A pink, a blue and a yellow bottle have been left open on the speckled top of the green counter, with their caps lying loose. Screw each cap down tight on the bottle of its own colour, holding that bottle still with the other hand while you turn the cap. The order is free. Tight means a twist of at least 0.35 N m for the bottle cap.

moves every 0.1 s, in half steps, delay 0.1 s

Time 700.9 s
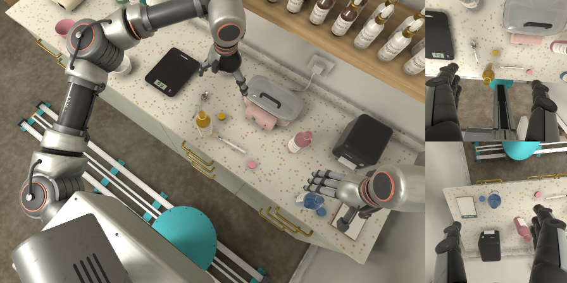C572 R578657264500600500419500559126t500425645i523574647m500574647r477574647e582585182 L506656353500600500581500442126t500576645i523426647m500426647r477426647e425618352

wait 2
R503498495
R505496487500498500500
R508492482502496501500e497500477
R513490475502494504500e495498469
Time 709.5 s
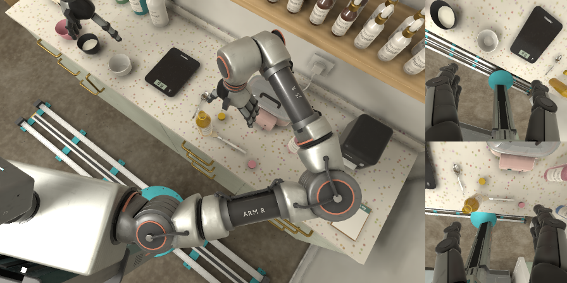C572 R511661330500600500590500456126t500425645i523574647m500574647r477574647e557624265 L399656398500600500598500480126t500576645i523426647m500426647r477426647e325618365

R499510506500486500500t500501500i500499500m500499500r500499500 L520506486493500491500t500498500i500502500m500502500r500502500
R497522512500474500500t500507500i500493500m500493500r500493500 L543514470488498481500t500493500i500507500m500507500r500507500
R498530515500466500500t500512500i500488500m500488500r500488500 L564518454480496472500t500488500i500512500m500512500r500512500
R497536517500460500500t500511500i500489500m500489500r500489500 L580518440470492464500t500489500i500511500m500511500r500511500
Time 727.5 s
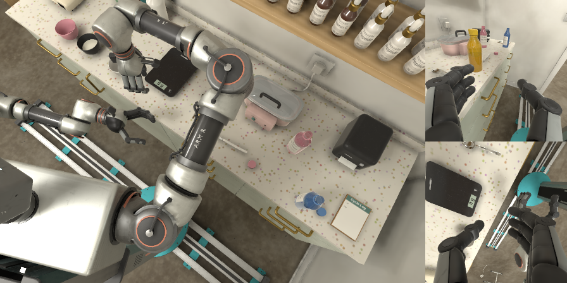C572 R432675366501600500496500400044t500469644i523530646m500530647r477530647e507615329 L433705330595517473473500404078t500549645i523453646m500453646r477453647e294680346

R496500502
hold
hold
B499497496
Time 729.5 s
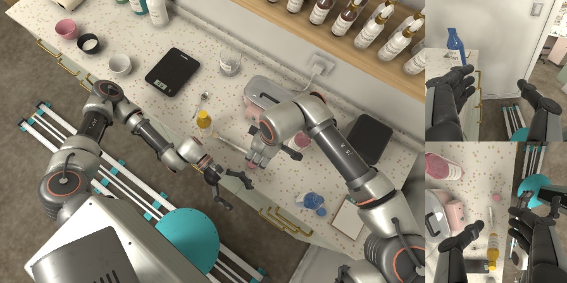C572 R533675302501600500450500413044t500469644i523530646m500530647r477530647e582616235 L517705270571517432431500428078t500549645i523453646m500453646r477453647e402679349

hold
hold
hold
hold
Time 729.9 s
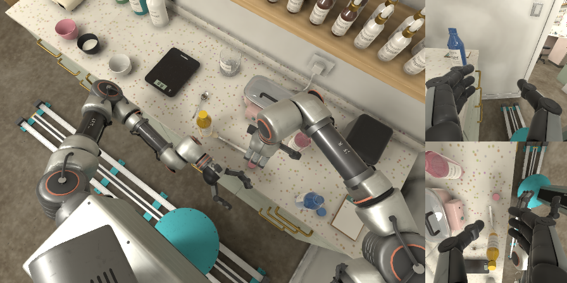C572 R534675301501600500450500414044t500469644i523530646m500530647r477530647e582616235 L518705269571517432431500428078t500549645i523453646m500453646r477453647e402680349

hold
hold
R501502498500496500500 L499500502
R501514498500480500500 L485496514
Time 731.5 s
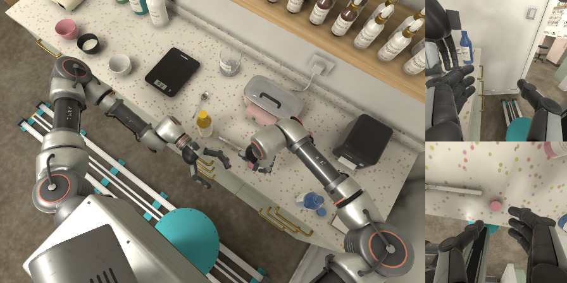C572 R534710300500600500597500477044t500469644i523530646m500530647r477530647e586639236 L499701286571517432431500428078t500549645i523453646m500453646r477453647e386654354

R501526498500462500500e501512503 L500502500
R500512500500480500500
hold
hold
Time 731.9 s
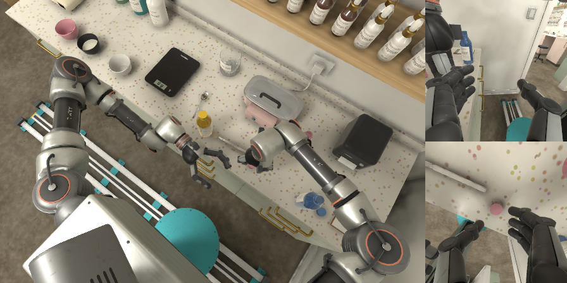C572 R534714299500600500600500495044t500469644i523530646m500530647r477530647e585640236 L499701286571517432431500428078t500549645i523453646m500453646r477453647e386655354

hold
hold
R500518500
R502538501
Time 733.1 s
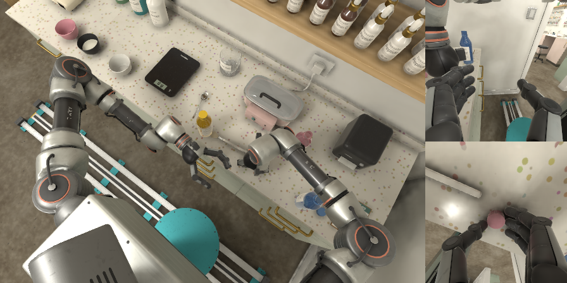C572 R534728299500600500600500494030t500476644i523523646m500523646r477522646e584648237 L499701286571517432431500428078t500549645i523453646m500453646r477453647e386655354

Rt500504500i500496500m500496500r500496500
Rt500502500i500499500m500499500r500499500
Rt500509497i500497499m500495499r500496499
R500498500t500515494i500494498m500491497r500493497
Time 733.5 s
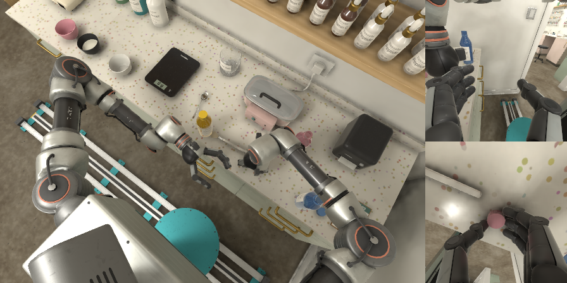C572 R534727299500600500600500494026t500478645i523520646m500522647r477518646e584648237 L499701286571517432431500428078t500549645i523453646m500453646r477453647e386655354

R500482500t500513495m500492497r500494498
R503460499500496500500i500495499m500489497r500496499 L503500502500498500500
R512440503500478500500t500508498m500488497 L521502508500490500500
R524430507500460500500t500507498 L539506516500480500500
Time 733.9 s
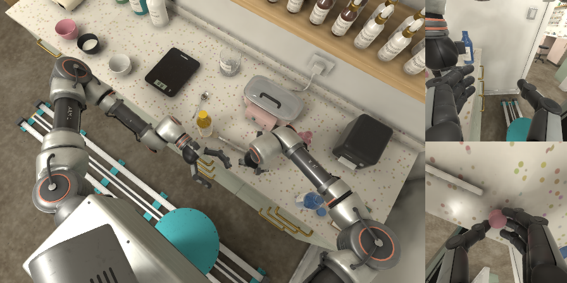C572 R536719300500600500600500502022t500482643i523519646m500522647r477512644e586643235 L502701287573517434433500425078t500549645i523453646m500453646r477453647e386657354

R532434509500454500500 L550506522500474500500
R538442511498458499500m500490497 L556506524500472500500
R542446511498460499500t500507498i500496499m500491497r500501500 L556508526500470500500
R550438513500452500500t500506498i500497499 L568510534502462501500e503658416
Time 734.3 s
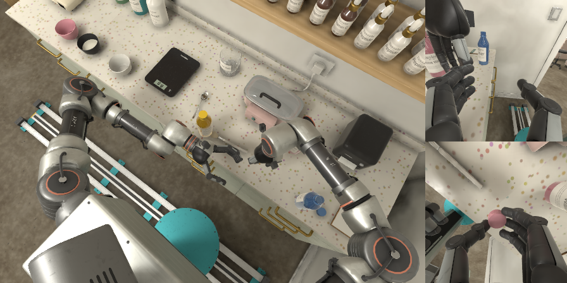C572 R544705302500600500594500535023t500481644i523518646m500522647r477512644e588637232 L514702292585517449449499414078t500549645i523453646m500453646r477453647e384680345

R561426515500442500500m500492498r500502501 L585512541503454499500e529672392
R567420516500438500500t500505499 L594514546501450498500e555668372
R569420517500438500500 L595514544500448500500e575648361
R569420517500436500500i500498500 L595514544500446500500e597624355
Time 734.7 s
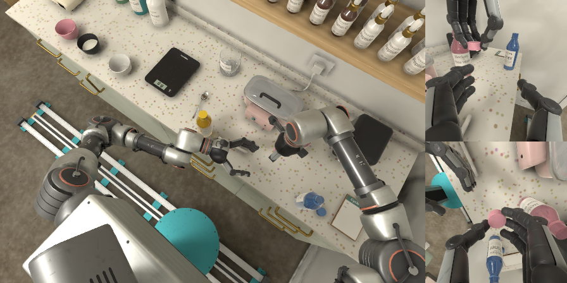C572 R560686306500600500564500577023t500481644i523518646m500521647r477514645e589629228 L537705303597518485485500401078t500549645i523453646m500453646r477453647e395713322

R567422516498436499500t500505498m500493498 L595514544500448500500
R561430515499444497500i500499500r500501500 L585512537500452500500
R552440514501452498500t500504498m500494498 L573510529500458500500
R540452512500462500500t500503499 L557508522500468500500
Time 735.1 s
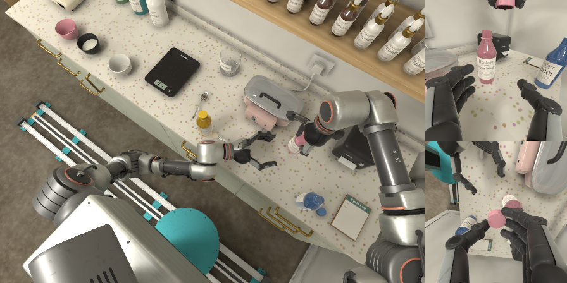C572 R573671309500600500528500596023t500480644i523518646m500521647r477514645e589623228 L554708312597518516516500401078t500549645i523453646m500453646r477453647e418728294

R527466509500472500500t500504499 L542506516500478500500
R515482506501484498500t500505499i500498499m500493498 L523504512500486500500
Rt500506498r500499500
hold
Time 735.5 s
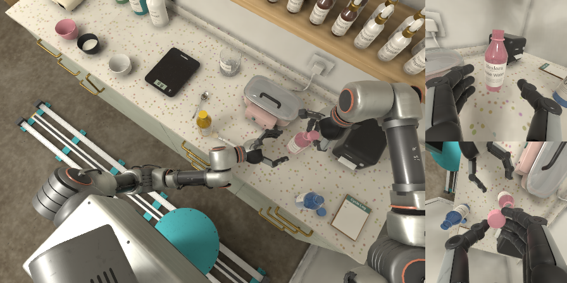C572 R576667310500600500518500598023t500480644i523518646m500521647r477515645e588621229 L559709314596518523524500403078t500549645i523453646m500453646r477453647e426730285

R498500499
hold
hold
L525502505e520494505
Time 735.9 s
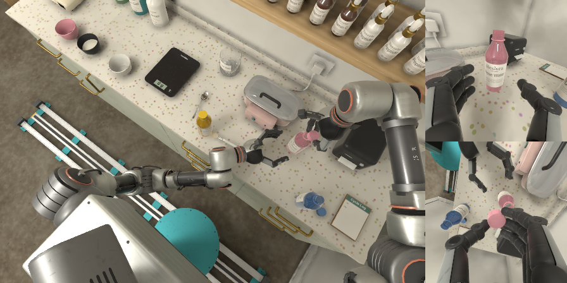C572 R576667310500600500518500598023t500481644i523518646m500521647r477514645e588621229 L559709314595518524524500403078t500549645i523453646m500453646r477453647e426730285

L548506512e543488507
L564510517e556486503
L570512518t500497500i500503500m500503500r500502499e562482502
L559510514t500495500i500506500m500505500r500504499e554482499
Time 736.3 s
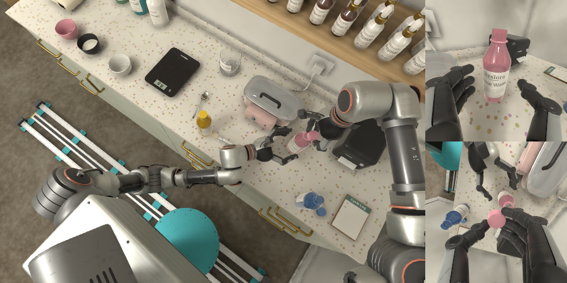C572 R576667310500600500518500598023t500481644i523518646m500521647r477514645e588621229 L572711317596518524524500403077t500548645i523453646m500453646r477453647e438727286

L541506510m500505500r500505500e536486498
L520502505i500505500m500505500r500505500e519494500
L505502503500498500500t500496500i500505500m500505500r500505500e505498499
Lt500496500i500505500m500505500r500505500
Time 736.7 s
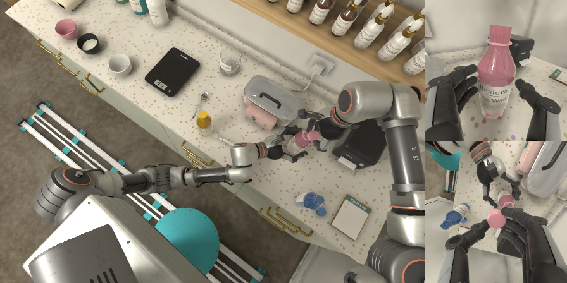C572 R576667310500600500518500598023t500481644i523518646m500521647r477514645e588621229 L577712319595518524525500403065t500543645i523460646m500460646r477460646e443725285

Rt500505499r500501500 Lt500495500i500505500m500505500r500505500
Lt500495500i500505500m500505500r500505500
Lt500495500i500505500m500505500r500505500
Lt500495500i500505500m500505500r500505500
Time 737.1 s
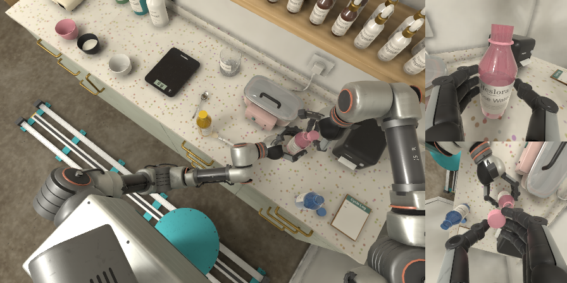C572 R576667310500600500518500598023t500480645i523518646m500521647r477515645e588621229 L577712319595518524525500403056t500539645i523465646m500464647r477465647e443725285

Rt500505499 Lt500499500i500501500m500499500r500500501
Rt500504499i500499500 Lt500490498i500504499m500504499r500504499
L501498498t500480495i500509498m500510498r500510498
Rm500494498 L501494498t500472492i500514497m500515497r500515497
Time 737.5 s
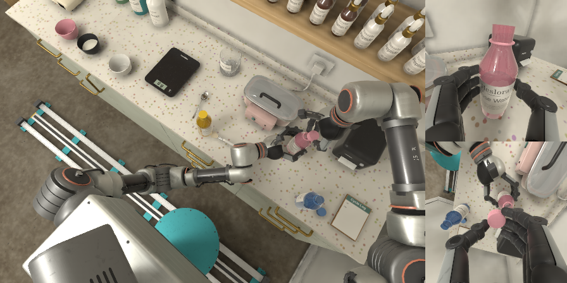C572 R576667310500600500518500598023t500480645i523518646m500521647r477515645e588621229 L578712319595518524525500403053t500536644i523466646m500465646r477465646e443725285

Rt500503499 L498490496t500474493
L489490484t500473493i500516497m500516497r500516497
R500504500 L478496471
R498524499 L473496463
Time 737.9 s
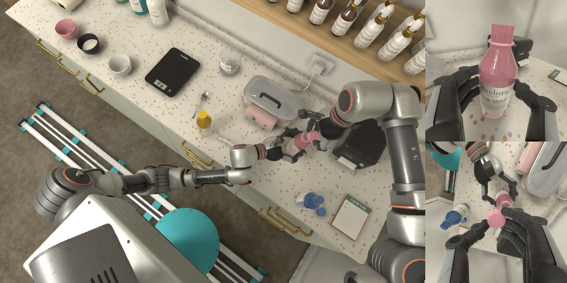C572 R576668310500600500518500598024t500480645i523518646m500521646r477515645e588621229 L575710315595518524525500403052t500536644i523467646m500465646r477466646e441726283

R498546499 L473498463
R500550500 L484504476
R502542501 L497510494
R502524501
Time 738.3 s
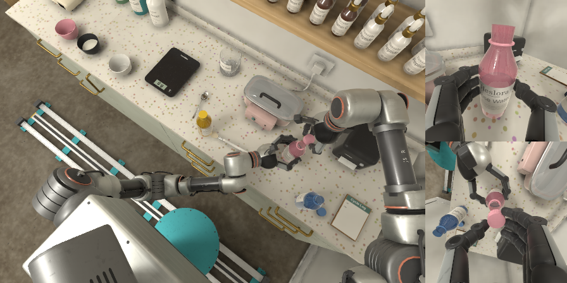C572 R576678310500600500518500598024t500480645i523518646m500521646r477515645e589626228 L571711310595518525525500403052t500536644i523467646m500465646r477466646e438728278

L500502500
hold
hold
hold
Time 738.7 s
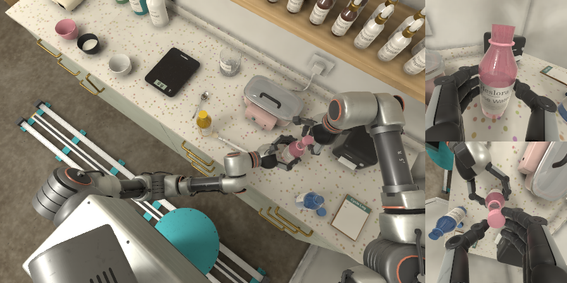C572 R576679310500600500518500598024t500480645i523518646m500521646r477515645e589627228 L571712310595518524525500403052t500536644i523467646m500465646r477466646e438728278

hold
R495514497
R490528497
R492528498
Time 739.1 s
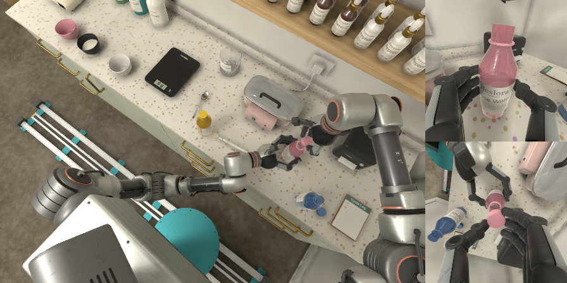C572 R575682310500600500518500598024t500480645i523518646m500521646r477515645e589628228 L571712310595518524525500403052t500536644i523467646m500465646r477466646e438728278

R497524498
R500522500
R500520500
R500518500
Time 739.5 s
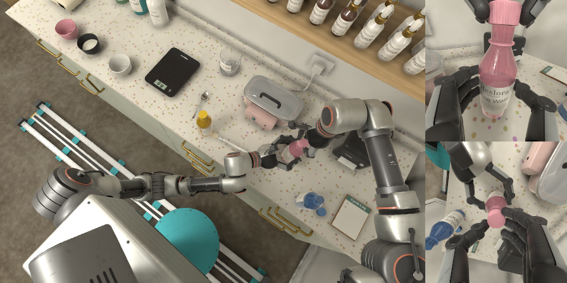C572 R574687310500600500518500598024t500480645i523518646m500521646r477515645e590631228 L571712310595518524525500403052t500536644i523467646m500465646r477466646e438728278

R500514500499502502500
R498508499499510502500
R499504497500522500500
R498504496498544499500t500505498m500495499e500492496
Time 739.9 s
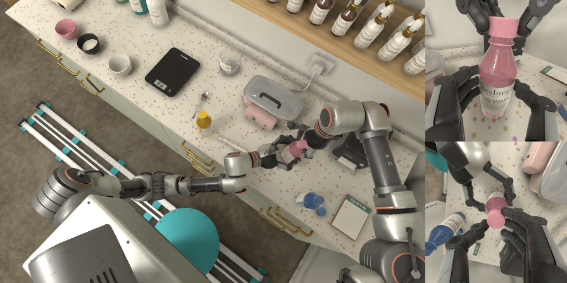C572 R574688309500600500526500596023t500480645i523517646m500521646r477515645e590632228 L571712310595518524525500403052t500536644i523467646m500465646r477466646e438728278

R498504496498568499500
R496504495500586500500
R494504494500598500500t500506498m500494499
R493502496498602499500i500499500r500499500
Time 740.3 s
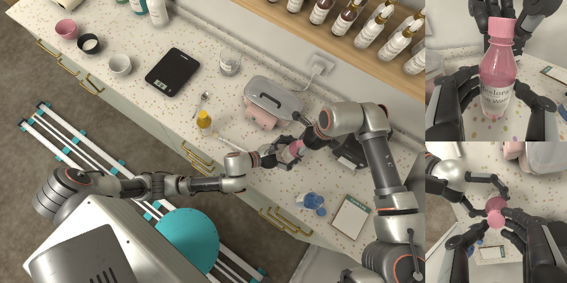C572 R573688308500600500584500555023t500480644i523517646m500521646r477515645e590630227 L571712310595518524525500403052t500536644i523467646m500465646r477466646e438728278

R494502499498604499500t500507498
R493502500500604500500
R491502499500602500500t500506498
R493502500500602500500e497488501
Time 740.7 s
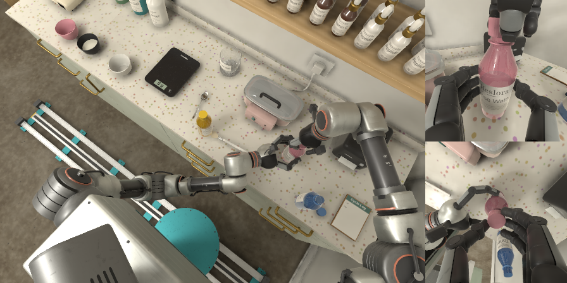C572 R572689308500600500598500479023t500480644i523518646m500521646r477514645e590630227 L571712310595518524525500403052t500536644i523467646m500465646r477466646e438728278

R494502503500602500500
R494502506500602500500
R494502506500602500500t500507498i500497499m500492498
R497502505500602500500t500515494i500493497m500488496r500495498
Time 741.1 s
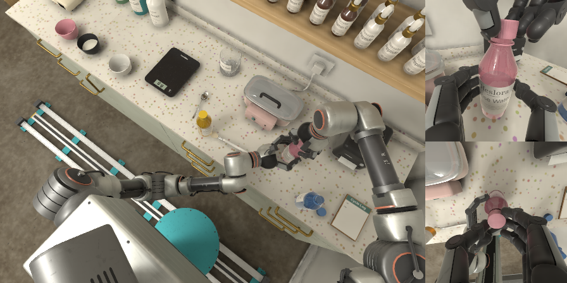C572 R570689309500600500554499416023t500480644i523517646m500521646r477514645e589628228 L571712310595518524525500403052t500536644i523467646m500466646r477466646e438728278

R499502506500602500500t500523490i500489496m500484495r500491497
R499500509500602500500r500492497
R503500511500602500500t500523490i500488496m500483495r500494498
R504500509500600500500t500522490m500482494
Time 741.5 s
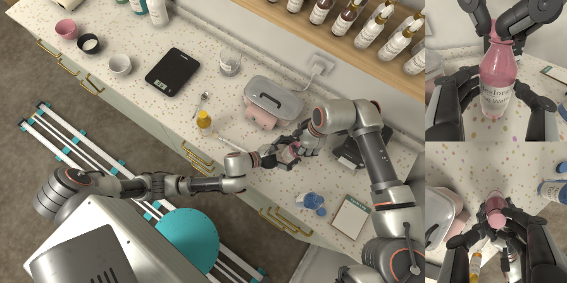C572 R571689311500600499478499402021t500483644i523518646m500521647r477505642e588627230 L571712310595518524525500403052t500536644i523467646m500466646r477466646e438728278

R505500508500600500500t500521490i500487495e495488504
R506500506501602498500
R508500502501602498500
R507500500501602498500
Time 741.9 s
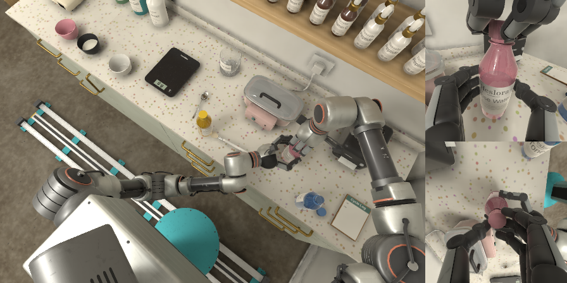C572 R572689312500600499421499439021t500483644i523518646m500521647r477504642e587625231 L571712310595518524525500403052t500536644i523467646m500466646r477466646e438728278

R507500500501600498500
R507498500500594500500
R508498498500588500500
R506500497501582498500
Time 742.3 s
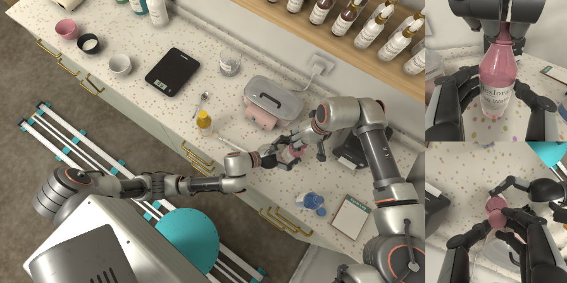C572 R573689312500600499400500507021t500483644i523518646m500522647r477504642e587624231 L571712310595518524525500403052t500536644i523467646m500466646r477466646e438728279

R505498496501574498500
R502498497500564500500
R502498497500556500500
R502500497500548500500
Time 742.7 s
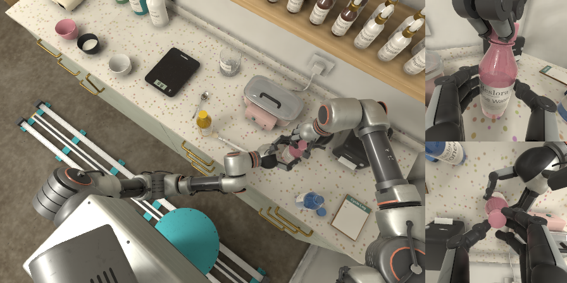C572 R574689311500600500418500557022t500483644i523517645m500523647r477504642e588623230 L571712310596518523524500403052t500536644i523467646m500466646r477466647e438728279

R501500498500540500500m500479493
R501498498500524500500
hold
hold
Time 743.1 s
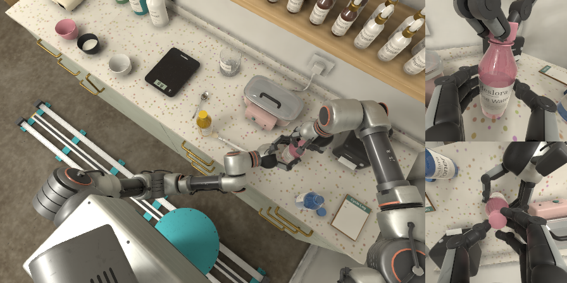C572 R574689311500600500426500567022t500483644i523516645m500523647r477504642e588623229 L571712310596518523523500403052t500535644i523466647m500465646r477466647e437728280

R499498502498494499500t500515494i500491497m500483495e495492504
R499498502498488499500t500505498i500497499m500494499 Lt500480496i500512498m500512498r500513497
R499498502500492500500t500499500i500501500m500501500r500501500 Lt500493499i500504499m500504499r500504499
Rt500499500i500501500m500501500r500502500 Lt500501500i500499500m500499500r500499500
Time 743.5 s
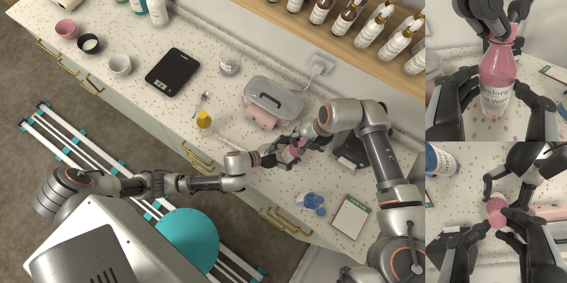C572 R574689311500600500421500561025t500482644i523517646m500524647r477504642e587623230 L571712310596518523523500403053t500536644i523466647m500465646r477465647e438728280

Rt500499500i500502500m500501500 Lt500501500i500499500m500499500r500499500
Rt500498500i500503500m500501500r500503501 Lt500502500i500499500m500499500r500498500
Rt500495500i500507500m500504500r500509502 Lt500502500i500498500m500498500r500498500
Rt500487500i500513500m500510499r500520503 Lt500506500i500494500m500495500r500495500
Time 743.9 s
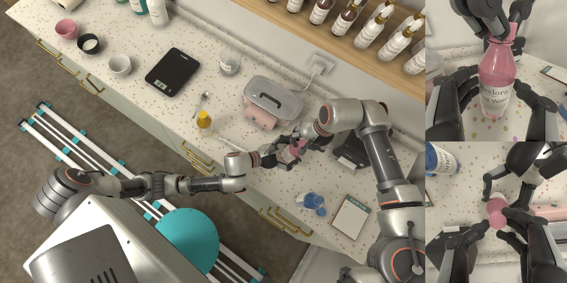C572 R574689311500600500422500562030t500479644i523520646m500527648r477508643e587622230 L571712310595518524525500403057t500538644i523464647m500463646r477463647e438728279

Rm500507499r500519503 Lt500511500i500488500m500489500r500490500
Rt500492500i500506500m500502499r500515502 Li500491500m500492500
Ri500501501m500497500 Lt500507501m500495500
Rt500499500r500504501
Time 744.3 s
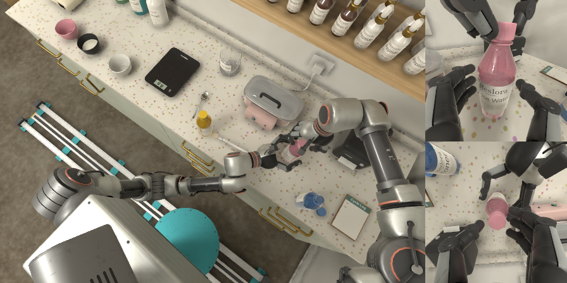C572 R574689311500600500422500562045t500468645i523530646m500531647r477528646e587622230 L571712310595518524525500403076t500548645i523454647m500454647r477454647e438728278

Rr500502501
R500496500 L497500498
R500480500r500501500 L481498493e481504505
R502460497500496500500 L462492489
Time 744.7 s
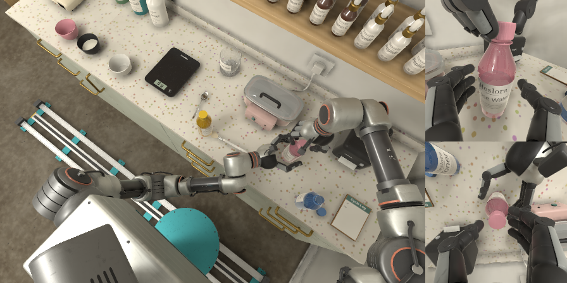C572 R574687311500600500422500562044t500468645i523530647m500530647r477529647e587621230 L570711310595518524525500403078t500549645i523453647m500454647r477453647e436729279

R514452480500472500500 L442488477500504500500
R531456460500448500500 L432484462500508500500
R546468441500432500500 L450486440501518498500
R557478427500424500500 L478490424501528498500e459498546
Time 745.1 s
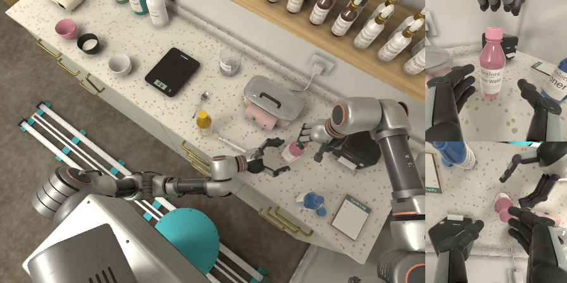C572 R582677301500600500403500524044t500468645i523530647m500530647r477530646e591618221 L556708299597517515515500401078t500549645i523453647m500454647r477453647e424731280

R562486423500422500500 L499492427500530500500
R560490426498424499500 L509496438500528500500
R552490436497432501500 L510496452500522500500
R544492445497444501500 L508498467500514500500
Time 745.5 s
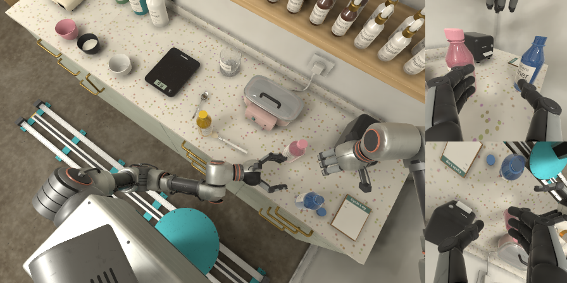C572 R594675285500600500405500470044t500468645i523530647m500530647r477530646e598619204 L558707286599517498497500400078t500549645i523453647m500454647r477453647e422729289

R533494459500456500500 L506498482498508499500
R524496472500470500500
R512498484498484499500
hold
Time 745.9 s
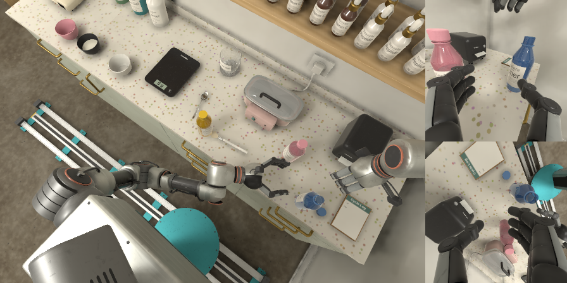C572 R599674280500600500413500452044t500468645i523530647m500530647r477530646e599620197 L558707284598517495495500400078t500549645i523453647m500454647r477453647e423729290

hold
hold
hold
B500504495
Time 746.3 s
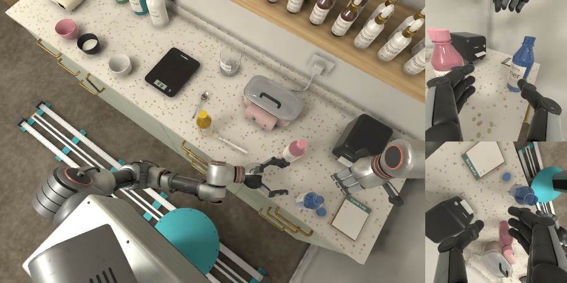C572 R599674280500600499413500451044t500468645i523530647m500530647r477530646e599620197 L558707284598517495495500400078t500549645i523453647m500454647r477453647e423729291

B499514481
B498526464
L495498501500500500500 B497536451
B495540446
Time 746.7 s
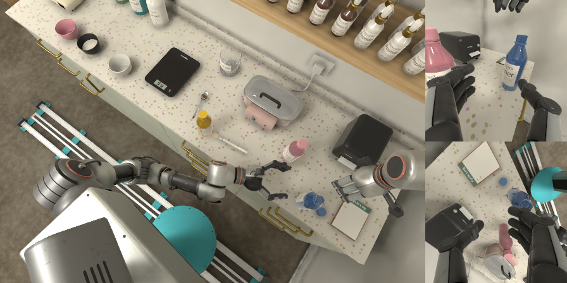C572 R597674271500600500408500460044t500468645i523530647m500530647r477530646e589620188 L557707279597517486485500401078t500549645i523453647m500454647r477453647e422729299

B494536450
B494526462
B497513481
hold
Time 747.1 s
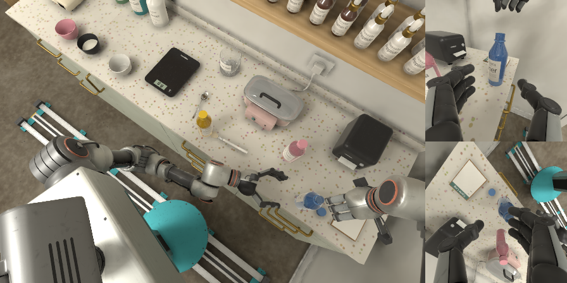C572 R591673259501600500404500471044t500468645i523530647m500530647r477530646e575620178 L553707272595517474474500403078t500549645i523453647m500454647r477453647e422729308

hold
hold
hold
hold
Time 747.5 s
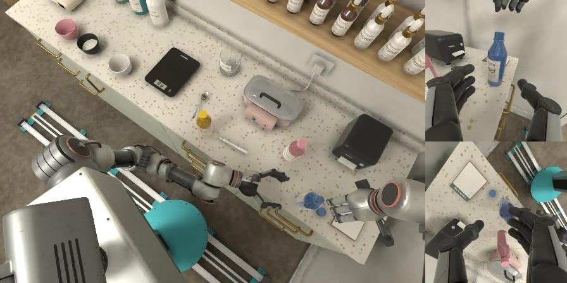C572 R592674259500600500404500471044t500468645i523530647m500530647r477530646e575620179 L554707272595517474474500403078t500549645i523453647m500454647r477453647e422729307

hold
hold
hold
hold
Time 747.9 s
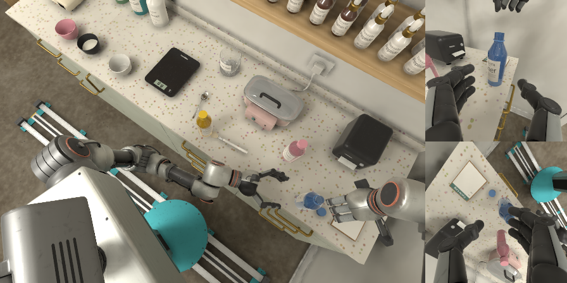C572 R592674260500600499404500471044t500468645i523530647m500530647r477530646e575620179 L554707272595517474474500403078t500549645i523453647m500454647r477453647e422729307

L514502496
L530506492
L548508486
L559510484500502500500
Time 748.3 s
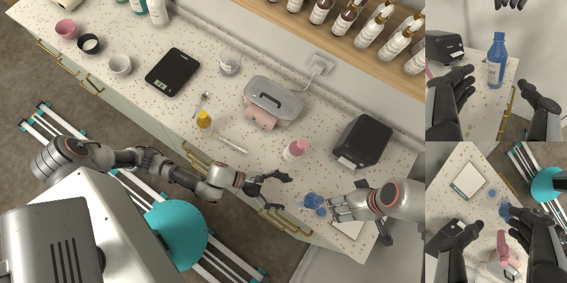C572 R592674260500600499404500471044t500468645i523530647m500530647r477530646e575620179 L560708271595517474474500403078t500549645i523453647m500454647r477453647e428728305

L564510482
L563512484
L556510484
L546508485502500501500t500496500i500502500m500503500r500502500
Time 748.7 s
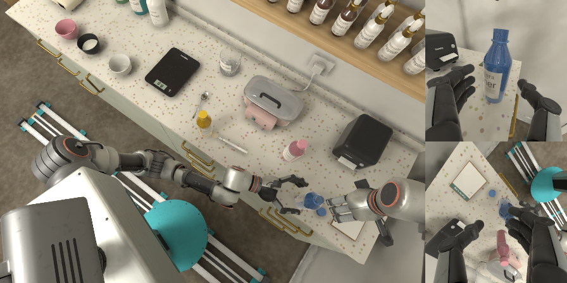C572 R592674260500600499404500471044t500468645i523530647m500530647r477530646e575620179 L574711267595517473473500404078t500549645i523453647m500454647r477453647e439725300

L534506490t500494500i500505500m500505500r500505500e533486496
L524504495m500505500e522490502
L513502498i500505500m500505500r500505500e511496497
Lt500496500i500505500m500505500r500505500e504498498
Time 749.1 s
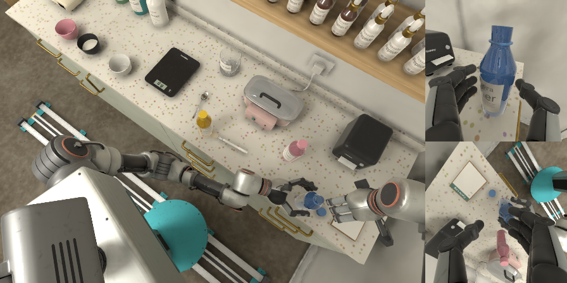C572 R592674260500600499404500471044t500468645i523530647m500530647r477530646e575620179 L579712265595517473473500404068t500544645i523458647m500458647r477458647e444723299

Lt500496500i500505500m500505500r500505500
Lt500496500i500505500m500505500r500505500
Lt500495500i500505500m500505500r500505500
Lt500495500i500505500m500505500r500505500
